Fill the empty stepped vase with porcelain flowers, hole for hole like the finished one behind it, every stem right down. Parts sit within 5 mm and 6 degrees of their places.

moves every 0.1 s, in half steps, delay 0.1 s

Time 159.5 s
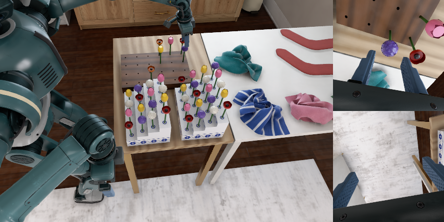C556 R468663305499600499488501599110e414621255 L529696480514599503478500598044e448635490

hold
L501500497
hold
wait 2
L498526501
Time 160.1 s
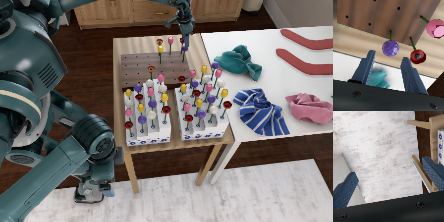C556 R468663305499600499488501599110e414621255 L529696480514599503478500598044e448635489

L499550503
L499554503
L498544501
L499526498
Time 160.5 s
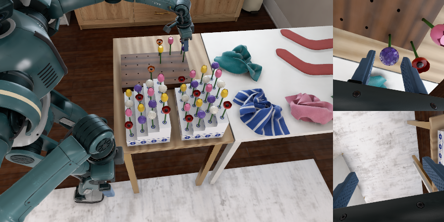C556 R468663305499600499488501599110e414621255 L529704480513599503478500598044e448639489

L500508500
hold
L500500500500500500479
L500500500
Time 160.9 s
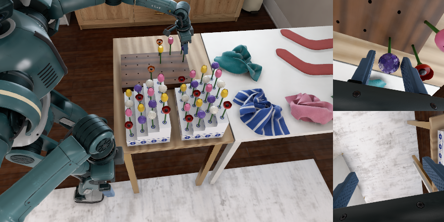C556 R468663305499600499488501599110e414621255 L529707480514599503478500598044e448640489

hold
hold
hold
hold
hold
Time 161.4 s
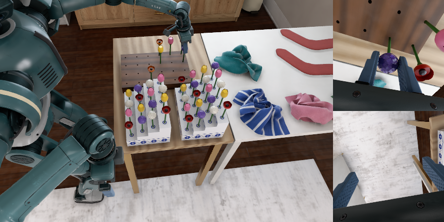C556 R468663305499600499488501599110e414621255 L529707480514599503478500598032e448640489

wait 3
L501484502
L501468502
L498460501
L498462501
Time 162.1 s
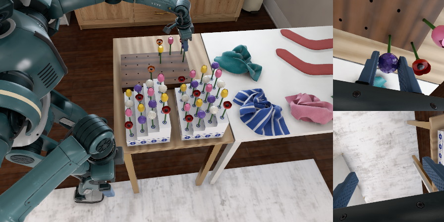C556 R468663305499600499488500599110e414621255 L529703480514599503478500598032e448639489

L500460500
L499458498
L493454486500502500500e494468505
L483450468e490468512
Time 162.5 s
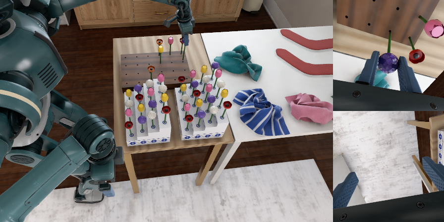C556 R468663305499600499488501599110e414621255 L529694480514599503478500598032e447635490

L469450444500502500500e484470517
L457456421501504502500
L449460411501504502500
L450464409498504501500
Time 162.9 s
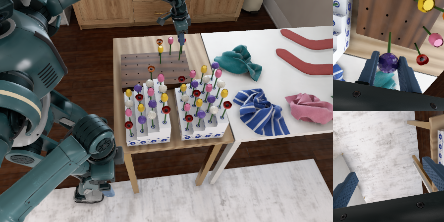C556 R468663305499600499488501599110e414621255 L521684466514599503480499598032e445628493

L450466409498504501500
L450466409500504500500
L449466407500504500500
L449468407499504503500
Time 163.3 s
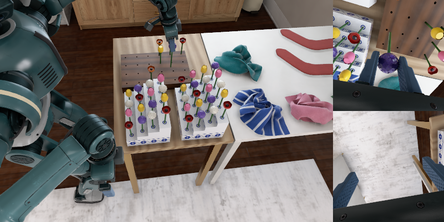C556 R468663305499600499488501599110e414621255 L510677447514599503483500599032e444623493

L454472411
L459480422500502500500
L469490440500504500500
L477502460
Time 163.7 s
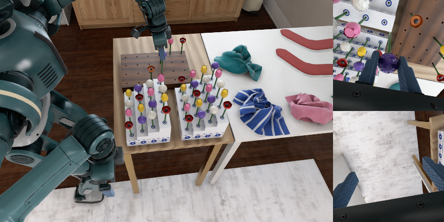C556 R468663305499600499488501599110e414621255 L501671429514599503485499599032e447619488

L487516480498502501500
L497526495
hold
L501506502
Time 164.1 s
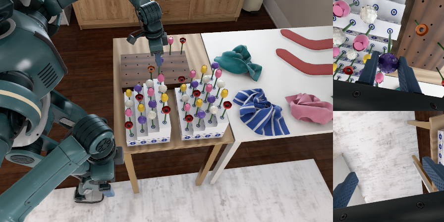C556 R468663305499600499488501599110e414621255 L498675425513599502487500599032e449620486

hold
hold
L502502499
L501506497
L499508498
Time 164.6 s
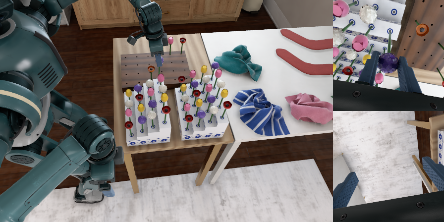C556 R468663305499600499488501599110e414621255 L499675425514599502487500599032e449621486

L500510500
L500512500
L500512500
L500510500
